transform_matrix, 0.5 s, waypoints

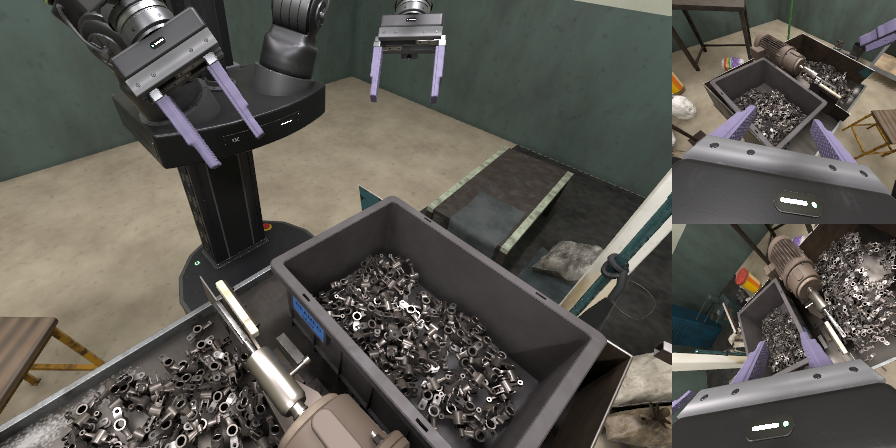R 455 -215 419, 68 17 -71, -23 -88 -42, 56. L 460 121 402, 50 -61 -61, -82 -56 -11, 94. Camera 822 -386 640, -53 51 -68, 67 74 3
right matrix: 0.696 -0.229 0.680 0.455 -0.452 -0.876 0.168 -0.215 0.558 -0.425 -0.713 0.419; gripper: 0.056
left matrix: 0.279 -0.820 0.500 0.460 -0.556 -0.563 -0.612 0.121 0.783 -0.107 -0.613 0.402; gripper: 0.094

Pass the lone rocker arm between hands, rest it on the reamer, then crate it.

right matrix: 0.704 -0.055 0.708 0.491 -0.313 -0.919 0.240 -0.201 0.637 -0.391 -0.664 0.357; gripper: 0.034
left matrix: 0.631 -0.587 0.507 0.457 -0.497 -0.808 -0.316 0.120 0.595 -0.053 -0.802 0.301; gripper: 0.086
